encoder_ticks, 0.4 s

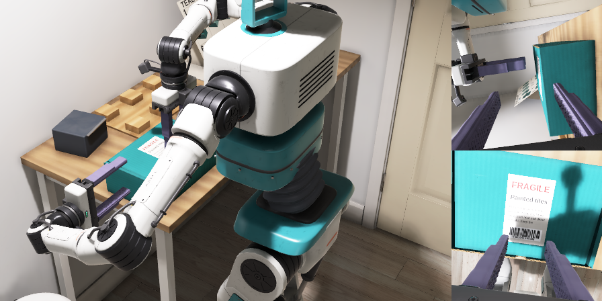R joints 89 8 -92 113 -92 88 -74, 300 34 138, 0 1 -100, -2 -100 -1, 57. L joints -1 63 -27 88 -24 81 -26, 327 225 126, -1 -100 0, 0 0 -100, 83. Torso joints 369. Base. Camera -590 1180 1106, 44 -69 -57, -84 -54 0
3056,2135,1001,3332,1000,3051,1210,57,2035,2769,1746,3046,1771,2971,1752,83,369,0,0,2048

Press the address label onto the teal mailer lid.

3104,2201,1064,3401,1074,3094,1214,93,2000,2825,1780,3058,1816,2994,1745,102,369,0,0,2048
